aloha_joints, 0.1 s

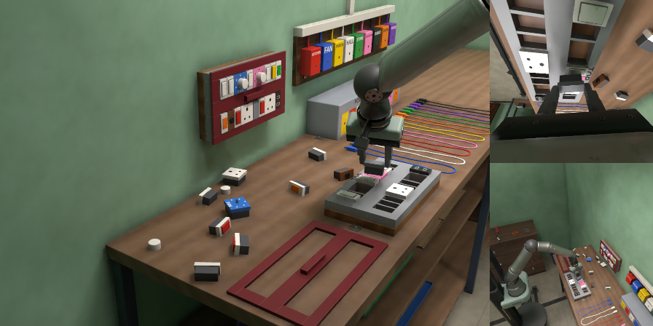R joints 7 33 6 98 -40 50 -78, 597 -126 100, 10 -45 -89, 98 22 0, 44. Torso joints 434. Base. Camera 199 909 546, 55 -74 -39, -81 -59 -1
[0.122, 0.574, 0.098, 1.705, -0.703, 0.868, -1.366, 0.40, 0.434, 0.000, 0.000, 0.000]

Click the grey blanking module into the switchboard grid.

[0.095, 0.522, 0.038, 1.822, -0.711, 0.878, -1.199, 0.31, 0.434, 0.000, 0.000, 0.000]
